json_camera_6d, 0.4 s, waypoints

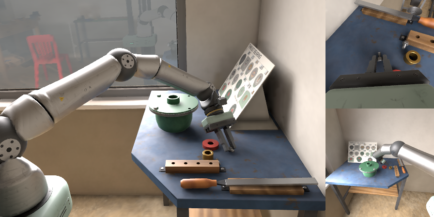R 236 135 971, 33 89 -30, -91 22 -36, 18. Camera 553, -5 -91 -41
{"arm": {"position": [0.236, 0.135, 0.971], "rotation": [0.259, -0.392, -0.883, -0.906, 0.217, -0.362], "gripper": 0.018}}

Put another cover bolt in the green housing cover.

{"arm": {"position": [0.202, 0.061, 0.971], "rotation": [0.370, -0.004, -0.929, -0.907, 0.214, -0.362], "gripper": 0.012}}
